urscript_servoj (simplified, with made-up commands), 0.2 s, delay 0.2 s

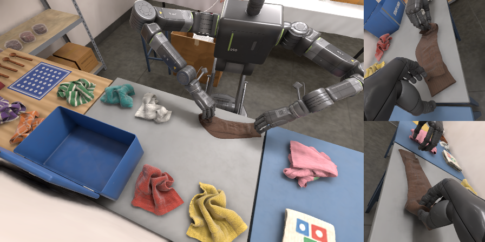R joints 130 48 -139 122 77 -12 20, 452 -106 820, 9 15 -98, 49 85 18, 5, tips 15 38 123, 21 57 125, 4 59 124, -13 54 122, -28 55 110. L joints 89 56 -77 107 102 -63 -28, 478 160 849, 0 0 -100, -26 97 0, 55, tips 14 -12 125, 21 -82 125, 4 -82 126, -13 -82 122, -28 -85 109. Torso joints 178. Base. Camera 964 -108 1514, -53 -14 -84, -25 97 0
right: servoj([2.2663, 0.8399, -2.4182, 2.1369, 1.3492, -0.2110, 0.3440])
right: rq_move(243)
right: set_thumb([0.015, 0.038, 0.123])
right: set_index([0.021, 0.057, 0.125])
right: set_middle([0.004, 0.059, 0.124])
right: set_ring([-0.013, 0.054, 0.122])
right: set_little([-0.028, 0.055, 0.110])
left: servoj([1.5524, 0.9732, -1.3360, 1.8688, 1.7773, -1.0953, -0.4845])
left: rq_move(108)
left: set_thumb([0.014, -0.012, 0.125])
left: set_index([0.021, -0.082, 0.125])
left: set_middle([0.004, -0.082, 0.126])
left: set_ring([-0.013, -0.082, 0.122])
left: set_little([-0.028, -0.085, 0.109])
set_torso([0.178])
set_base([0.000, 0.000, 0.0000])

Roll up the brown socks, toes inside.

right: servoj([2.2502, 0.7072, -2.2972, 2.0366, 1.6960, -0.4793, 0.1228])
right: rq_move(255)
right: set_thumb([0.016, 0.044, 0.121])
right: set_index([0.020, 0.051, 0.123])
right: set_middle([0.004, 0.058, 0.124])
left: servoj([1.5451, 0.9712, -1.3360, 1.8641, 1.7747, -1.0905, -0.4893])
left: set_thumb([0.015, -0.011, 0.125])
left: set_ring([-0.012, -0.083, 0.122])
set_torso([0.181])
set_base([0.000, 0.000, 0.0002])
